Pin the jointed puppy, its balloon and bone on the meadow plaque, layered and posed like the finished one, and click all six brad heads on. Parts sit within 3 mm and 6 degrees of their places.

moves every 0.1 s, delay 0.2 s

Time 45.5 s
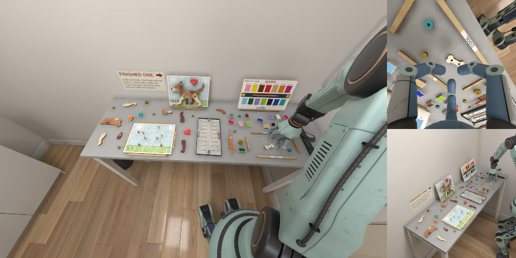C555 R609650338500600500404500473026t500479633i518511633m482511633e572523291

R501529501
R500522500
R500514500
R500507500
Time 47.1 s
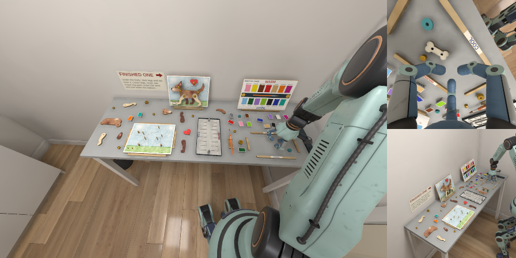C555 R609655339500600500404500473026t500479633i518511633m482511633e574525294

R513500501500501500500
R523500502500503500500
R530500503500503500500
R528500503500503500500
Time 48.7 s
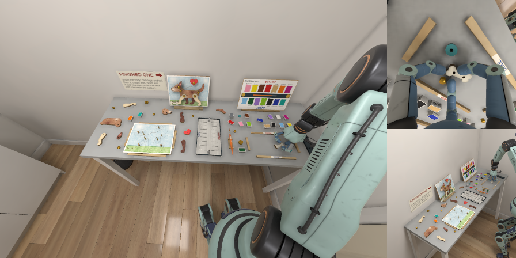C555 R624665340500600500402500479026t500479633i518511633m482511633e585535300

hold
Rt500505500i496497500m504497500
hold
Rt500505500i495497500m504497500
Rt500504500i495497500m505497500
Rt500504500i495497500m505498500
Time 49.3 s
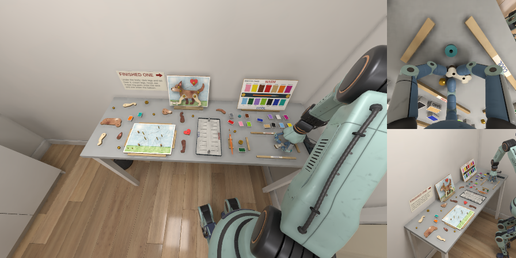C555 R624666340500600500402500479020t500482633i516509633m484509633e585535300

Rt500501500i499500500m501500500
Rt500501498i496498497m504498497
Ri496498496m504498496
hold
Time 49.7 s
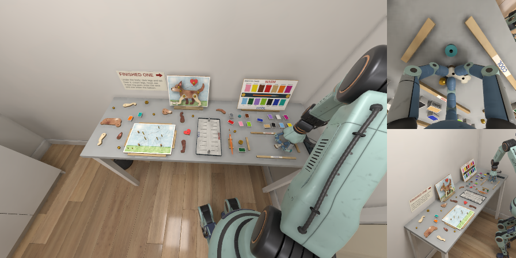C555 R624665340500600500402500479015t500485634i513507634m486508634e585535300

hold
hold
R500494500m504499498
R499487500
R499475500
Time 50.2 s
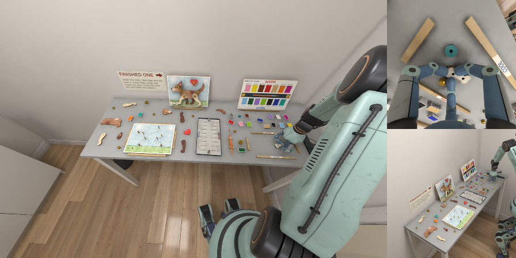C555 R624666340500600500402500479015t500484632i514507633m486507633e585535300

R497466500
R485466499
R469474499500501500500
R452486499
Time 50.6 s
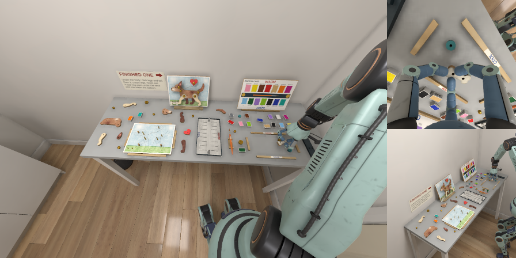C555 R623655340500600500402500479015t500484632i514507633m486507633e582530296

R440495498500501500500
R437499498500502500500
R437500498500503501500
R435501498499503501500
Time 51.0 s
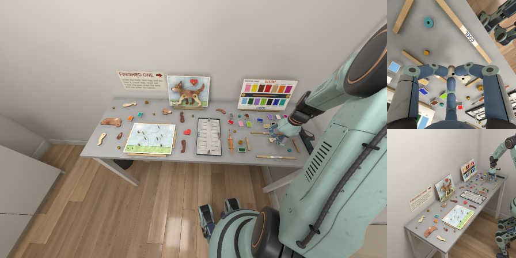C555 R604648339501600501402501480015t500484632i514507633m486507633e569521290

R437501498499503501500
R435500498500502501500
R436500498500502501500
R437500498500503501500
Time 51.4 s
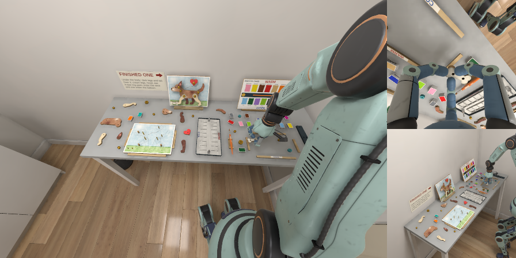C555 R576648338501600500401501484015t500484632i514507633m486507633e557517287

R435500499500503501500
R434501499500503501500
R435501499
R436500499500502501500
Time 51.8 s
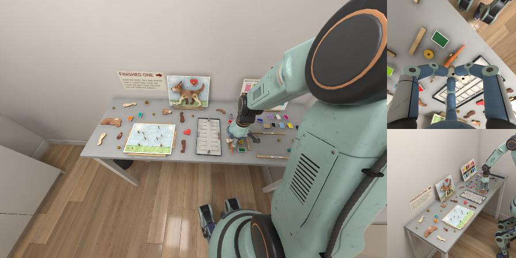C555 R548648337501600500401501488015t500484632i514507633m486507633e547516284

R436500499500503501500
R435501499500503501500
R434501499500503501500
R435500499
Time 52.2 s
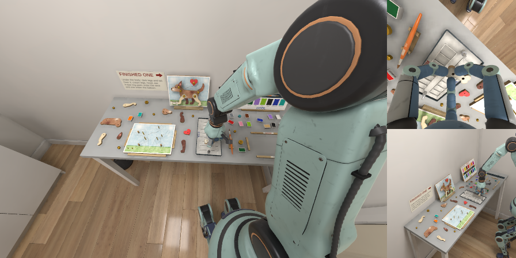C555 R520648336501600500400501492015t500484632i514507633m486507633e538517285

R434500499500502502500
R435500500500503502500
R435501500500503501500
R435501499500503501500
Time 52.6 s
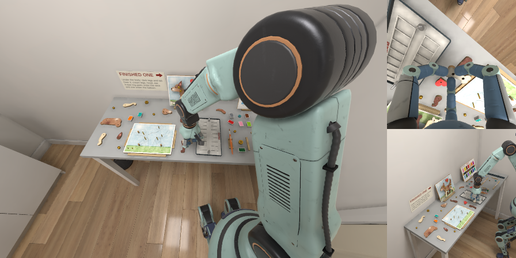C555 R491648335501600500400501495015t500484632i514507633m486507633e527521287

R435501499
R436500499500502501500
R435500499500503501500
R434500499
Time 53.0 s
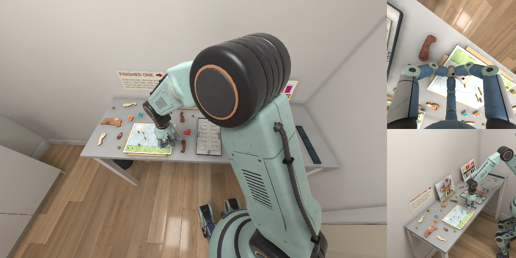C555 R466648335501600500400501500015t500484632i514507633m486507633e513529290

R436501499500502501500
R440501499
R447501499
R462504499
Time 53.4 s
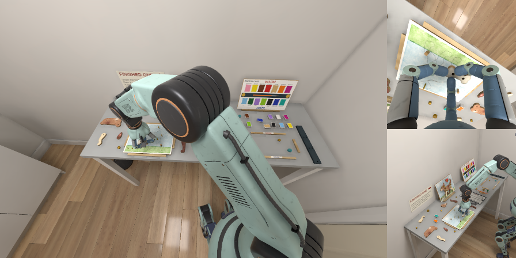C555 R434648334501600500400501503015t500484632i514507633m486507633e497542291

R478507500
R491505501
hold
hold
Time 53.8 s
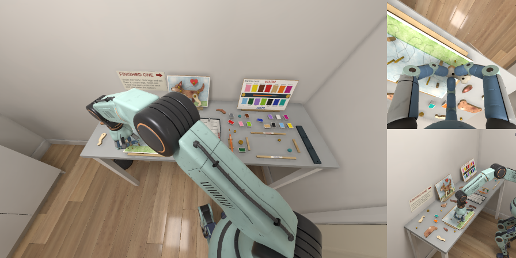C555 R417650333501600500400501504015t500484632i514507633m486507633e486554291

R500500500
hold
R499500498
R499500497
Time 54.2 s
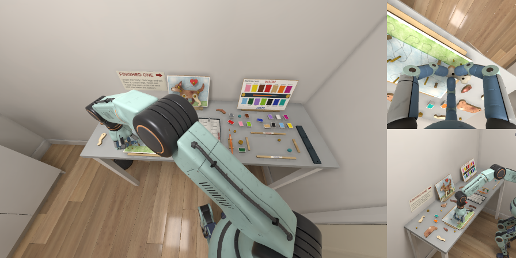C555 R416650333500600500400500504015t500484632i514507633m486507633e486555291

hold
hold
hold
R500514500
R500526500500501500500
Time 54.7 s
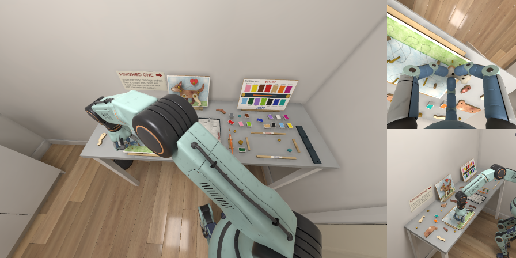C555 R416650332500600500400500504015t500484632i514507633m486507633e486554291

R500524500
R500513500
R501506500
R500504500t500501500i495499497m504498497
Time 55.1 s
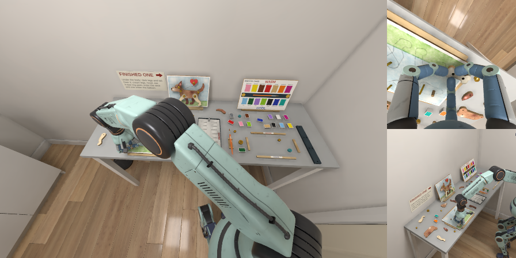C555 R416658332500600500400500504015t500484632i514507633m486507633e485558292

R500504500
R500504500
R500505500
R500505500
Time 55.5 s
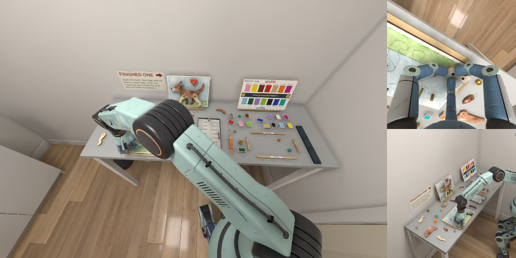C555 R416661332500600500400500505015t500484633i514507633m486507633e484559292

R500504500
hold
hold
hold
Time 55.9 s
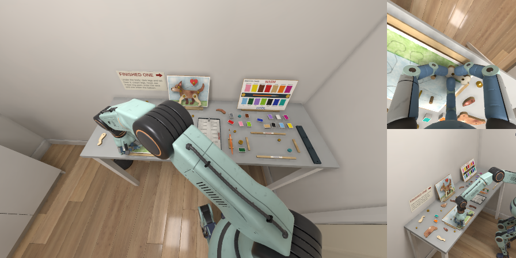C555 R416662332500600500400500505015t500484633i513507633m486507633e484560292

Rt500501500i498500499m502500499
Rt500500501i499500500m501500500
R500500500t500498500i502501500m498501500
Rt500495500i504502500m496502500
Rt500492499i508505500m493504500
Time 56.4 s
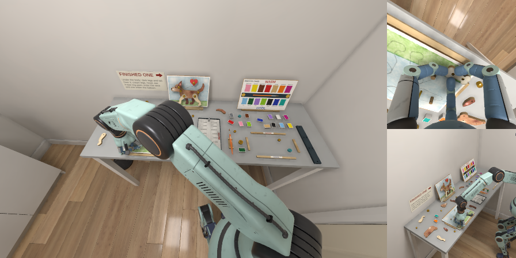C555 R416662332500600500400500505015t500484633i513507633m486507633e484560292

Ri506504500m495504500
hold
Rt500499500
hold
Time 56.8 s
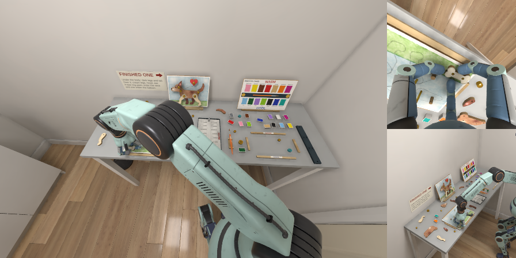C555 R416662332500600500400500505030t500477633i520511633m480510633e484560292

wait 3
R500495500
R500487500
R502478501
R507471504
R519473510499502500500
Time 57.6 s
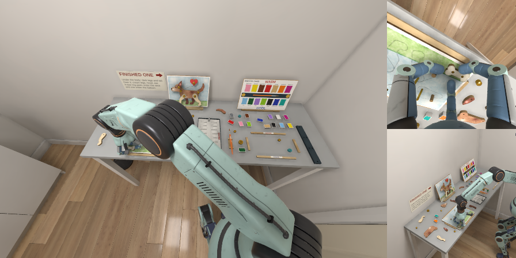C555 R416660332500600500400500505031t500476633i521511633m480511633e484559292

R534482517499505500500
R546491524500508500500
R553496528500511499500
R555499528500512499500
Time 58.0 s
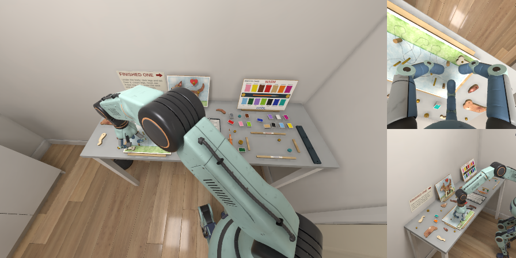C555 R424650336500600500400500508031t500476633i521511633m480511633e491550293

R555500528500513500500
R556500528500513500500
R556500528500513499500
R557500529500513499500
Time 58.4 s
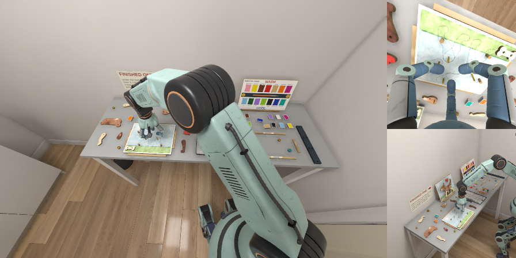C555 R448649349499600500403499526031t500476633i521511633m480511633e504542298

R557500529500513499500
R556500530500513499500
R555500529500513499500
R555500529500513500500
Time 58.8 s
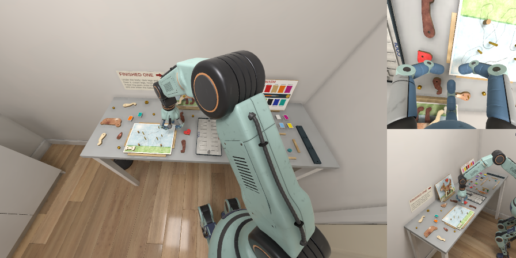C555 R473648362500600500410500544031t500476633i521511633m480511633e516538302

R555500528501513500500
R556500529501513499500
R555500529500513499500
R556500529500513500500
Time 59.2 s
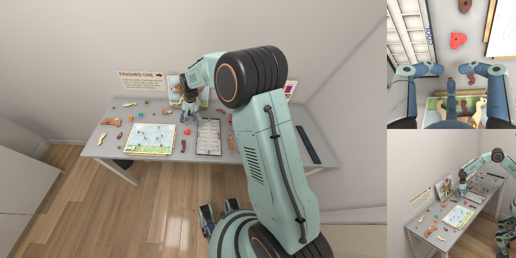C555 R497649375499600500421500561031t500476633i521511633m480511633e527538307

R556500529500513500500
R556499529500513499500
R555500529500512499500
R551502527501509499500
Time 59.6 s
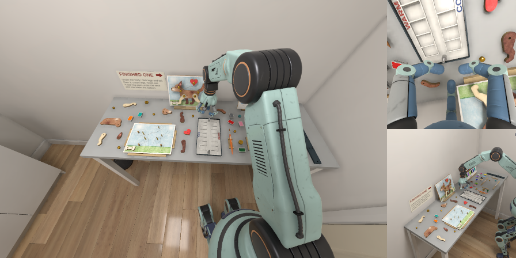C555 R522648388499600500435500576031t500476633i521511633m480511633e537542313

R547505524501506499500
R535511518
R518518510500501500500
R506516504
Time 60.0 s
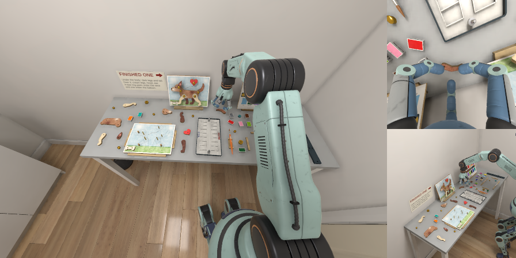C555 R545649400500600500446500584031t500476633i521511633m480511633e547550320

R501508501
hold
hold
hold
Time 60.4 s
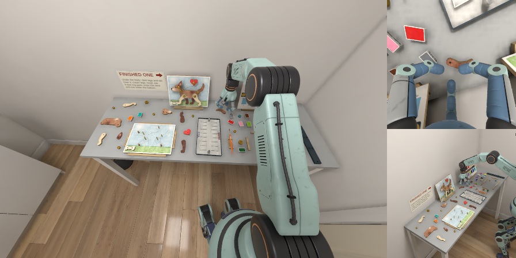C555 R550655402500600499447500585031t500476633i521511633m480511633e550556323

R500513499
R500525499500501500500
R500525500
R500518500
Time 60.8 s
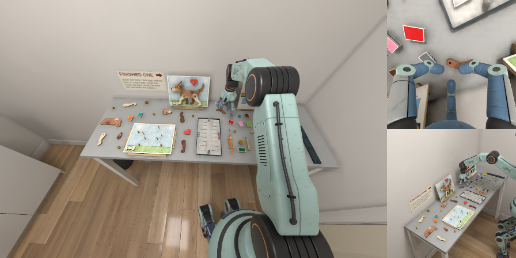C555 R550657402500600500447500585031t500476633i521511633m480511633e550556324

R500509500
hold
hold
Rt500506500i495498500m505498500
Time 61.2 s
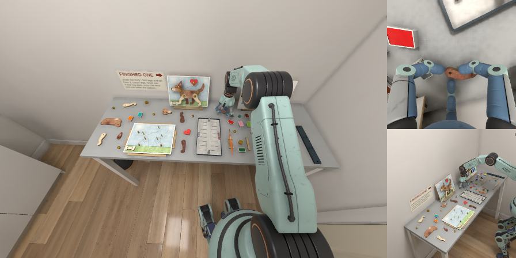C555 R550666402500600500448500585031t500476633i521511633m480511633e550561326

hold
Ri495498500
Rt500504500i495497500m505497500
Rt500503500i495497500m504497500
Rt500499499i498499499m501499499
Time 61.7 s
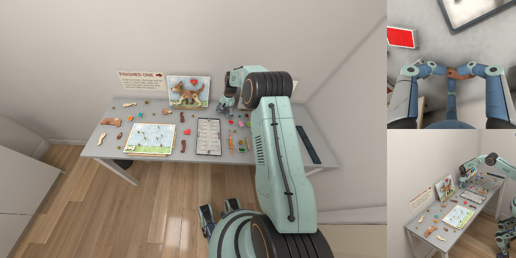C555 R550666402500600500448500585022t500482633i516510633m484510633e550560326

Rt500501498i496498497m504498497
Ri496499496
Rt500501499m504499497
hold
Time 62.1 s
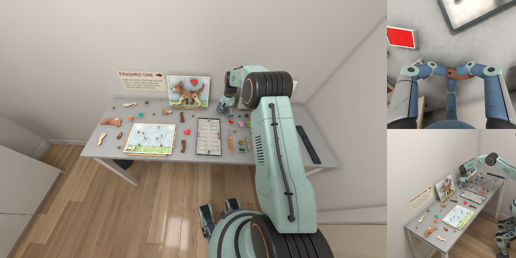C555 R550666402500600500448500585020t500482632i516508634m484509633e550560326

Ri497499498
hold
hold
R500495500i496499498
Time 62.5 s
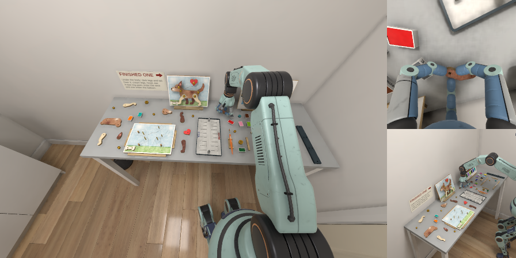C555 R550666402500600500448500585020t500482632i516508633m484509633e550560326

R500489500
R500478500
R499470499
R494469496500502500500
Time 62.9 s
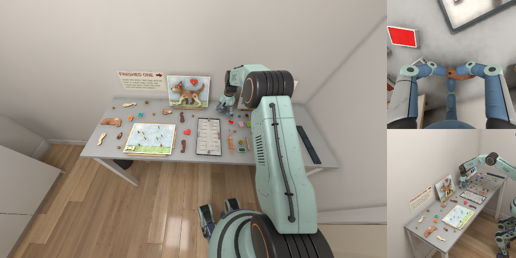C555 R550663402500600500448500585020t500482632i516508633m484509633e550559325

R485474492500505500500m503498498
R472483486500512500500
R460490480500519500500i496500498
R452497476500526500500
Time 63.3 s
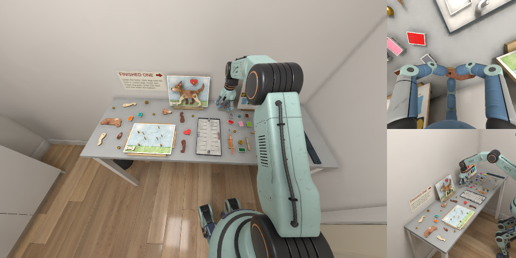C555 R547651400500600500451500587020t500482632i516508633m484509633e548551321

R447499473500530500500
R445500472500532500500
R446500473500532501500m504499498
R446500473499533501500
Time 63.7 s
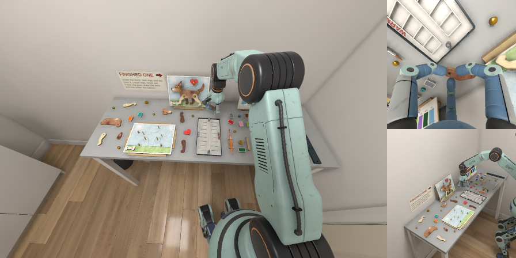C555 R527648390501600500485500599020t500482632i516508633m483508633e539543314

R445500472499533501500
R445500472500533500500
R445501472500533500500
R446501473500532501500i497500499
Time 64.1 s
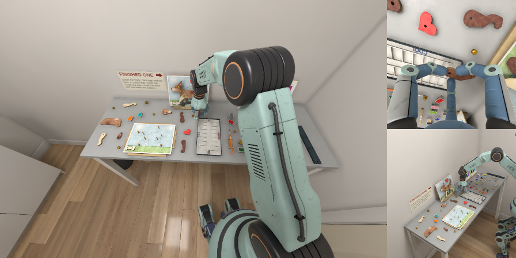C555 R503648378500600500533500594020t500482632i516508633m484509633e529539309

R446500473500532501500
R445500472500533501500
R446500473500530501500
R450502475499522500500
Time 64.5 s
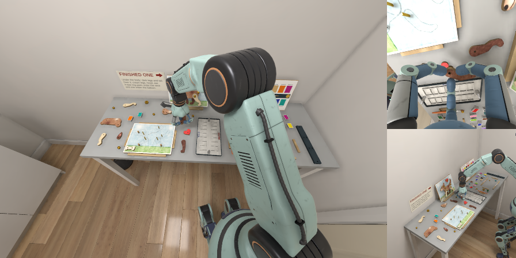C555 R479649366500600500574499568020t500482632i516508633m484509633e518538303

R457504478499513500500
R472509486500506501500
R487512494
R496509498
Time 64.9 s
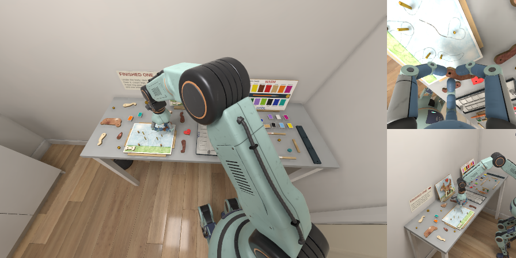C555 R457649354501600500592499540020t500482632i516508633m484509633e508541300

hold
hold
hold
R501506501
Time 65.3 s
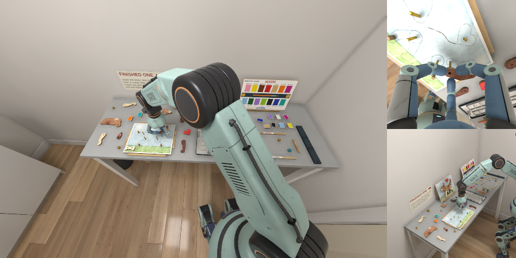C555 R454653353500600500592500538020t500482632i516508633m484509633e505543300

R501511501
R500510500
R500506500
R500504500
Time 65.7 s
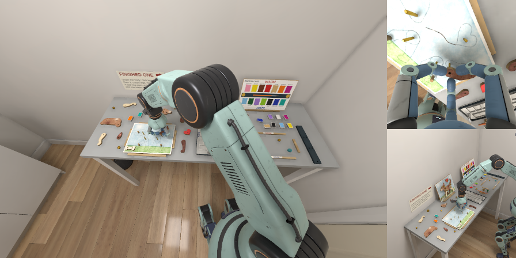C555 R454656353500600500592500538020t500482632i516508633m484509633e505544301

R500504500
R500506500
R500508500
R500509500
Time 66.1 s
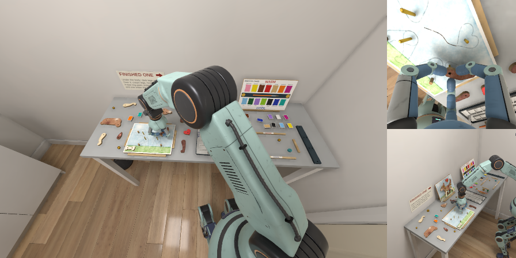C555 R454658353500600500592500538020t500482632i516508633m484509633e505545301

R500509500
R501507500
R501504500
R500502500t500502499
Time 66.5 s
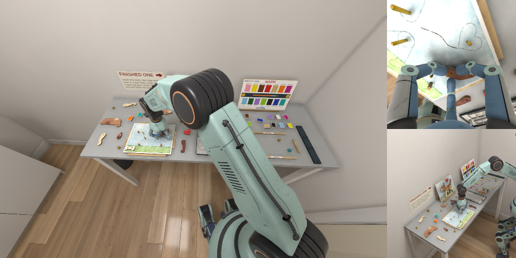C555 R454662353500600500592500538020t500482632i516508633m484509633e504547302

hold
hold
Rt500501499
Rm502499499
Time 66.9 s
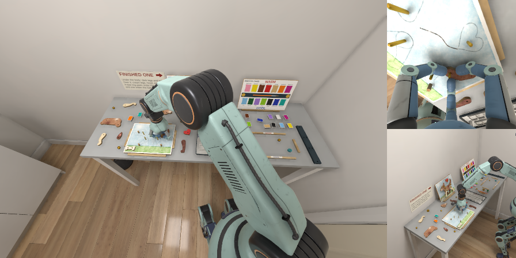C555 R454662353500600500592500538020t500482632i516509633m484509633e503548303

Ri499500500m501500500
Rt500499500i501501500m499501500
Rt500496500i503502500m497502500
Rt500494501i505503500m495503500
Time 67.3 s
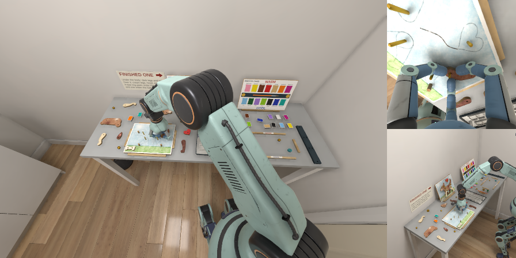C555 R454662353500600500592500538020t500482631i516509633m484509633e504548302

Rt500493501i506504500m494503500
hold
hold
Rm499501500
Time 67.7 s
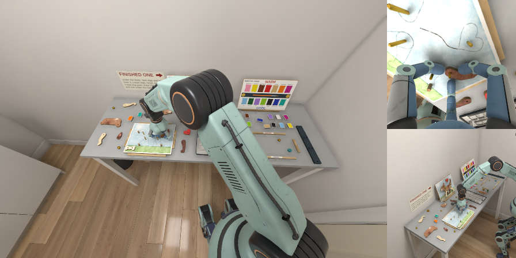C555 R454662353500600500592500538032t500476632i521512633m479512633e504548302

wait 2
Ri500500499
R500498500
R500491500
R501484500
R502478499500499500500
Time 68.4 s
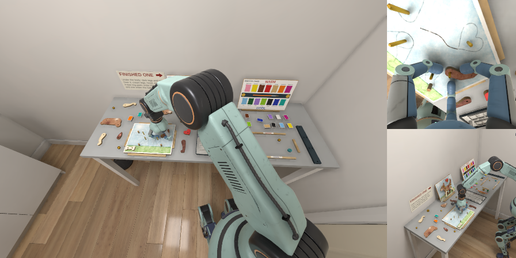C555 R454662353500600500592500538036t500474633i523513633m477513633e504547302

R505475498500498500500
R511479496500494500500
R519485495500490499500
R529491492500485499500
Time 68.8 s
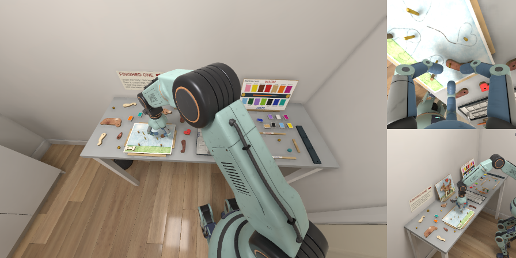C555 R455653352500600500592500540036t500474633i523513632m477513633e506542300

R537496489500482500500
R544499487499479500500
R546500486499478500500
R537504488500484500500
